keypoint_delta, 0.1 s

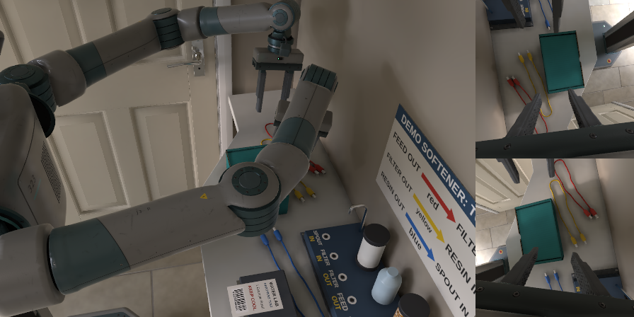R 130 769 841, -15 96 22, 97 18 -14, 72. L 91 744 1007, -10 97 -20, -98 -14 -17, 58. Base. Camera 978, 0 68 73, 100 0 0

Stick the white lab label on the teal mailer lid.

R497475487496506457497498512 L500499500501501501501501501 B500500500
